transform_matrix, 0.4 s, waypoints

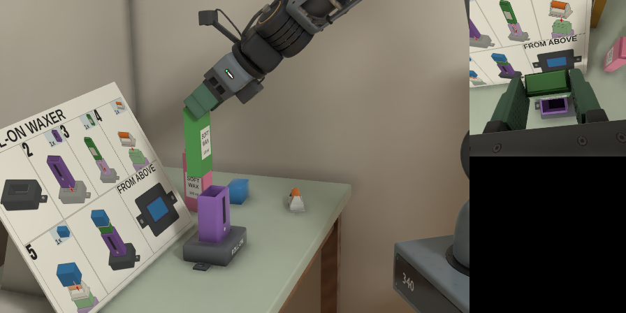R 413 -339 261, 63 -40 -66, -56 -83 -3, 49. Base. Camera 667 886 569, -23 -92 -31, -97 25 -3
matrix: 0.534 -0.564 0.630 0.413 -0.395 -0.825 -0.404 -0.339 0.748 -0.033 -0.663 0.261; gripper: 0.049
base: 0.000 0.000 0.000

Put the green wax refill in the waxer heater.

matrix: 0.589 -0.571 0.572 0.407 -0.498 -0.814 -0.300 -0.326 0.637 -0.108 -0.763 0.245; gripper: 0.039
